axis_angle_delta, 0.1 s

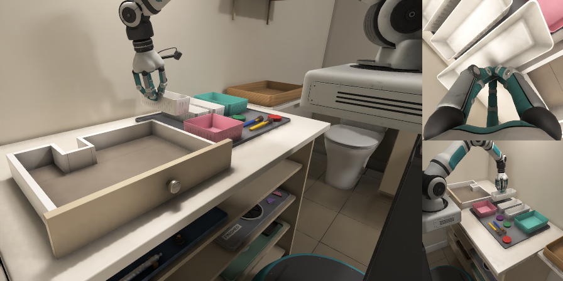R 667 188 920, -1 -24 -97, 4 97 -24, 11, tips 0 -10 147, 9 -2 147, 9 13 146, -9 13 147, -9 -3 147. Base. Camera -16 703 1103, 59 -71 -38, -76 -65 4

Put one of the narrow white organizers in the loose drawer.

position: -1.0 1.2 2.6; rotation: -0.57 0.82 -0.07 0.2; gripper: 0.0; thumb: 0.0 0.4 -0.2; index: -0.6 0.2 -0.4; middle: -0.2 -0.4 -0.2; ring: 0.2 -0.5 -0.2; little: 0.5 0.2 -0.3
base: 0.0 0.0 0.0
